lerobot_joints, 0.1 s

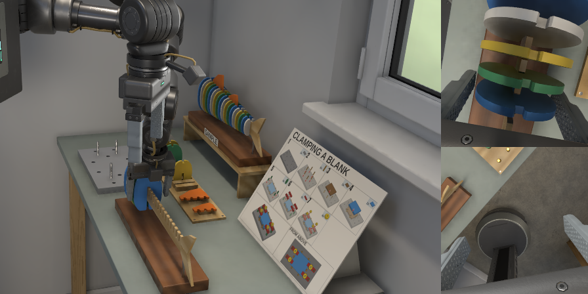R joints 129 21 -128 85 -72 38 147, 581 -252 442, 0 0 -100, 0 -100 0, 110. L joints 90 16 -127 99 -67 1 115, 444 227 104, -15 23 -96, 83 55 0, 87. Torso joints 834. Base. Camera 870 -1209 835, -16 92 -37, 98 19 7
{"right_j1.pos": 128.7, "right_j2.pos": 21.2, "right_j3.pos": -128.2, "right_j4.pos": 84.7, "right_j5.pos": -71.8, "right_j6.pos": 37.5, "right_j7.pos": 147.3, "right_grip.pos": 100, "left_j1.pos": 90.1, "left_j2.pos": 16.2, "left_j3.pos": -127.4, "left_j4.pos": 99.5, "left_j5.pos": -67.5, "left_j6.pos": 1.2, "left_j7.pos": 115.4, "left_grip.pos": 79, "t1.pos": 834.4, "forward.pos": 0.0, "left.pos": 0.0, "turn_left.pos": 0.0}

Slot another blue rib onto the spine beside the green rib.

{"right_j1.pos": 128.8, "right_j2.pos": 21.2, "right_j3.pos": -128.2, "right_j4.pos": 84.7, "right_j5.pos": -71.8, "right_j6.pos": 37.6, "right_j7.pos": 147.2, "right_grip.pos": 100, "left_j1.pos": 90.1, "left_j2.pos": 16.2, "left_j3.pos": -127.4, "left_j4.pos": 99.4, "left_j5.pos": -67.5, "left_j6.pos": 1.1, "left_j7.pos": 115.4, "left_grip.pos": 83, "t1.pos": 834.3, "forward.pos": -0.2, "left.pos": 0.0, "turn_left.pos": 0.0}
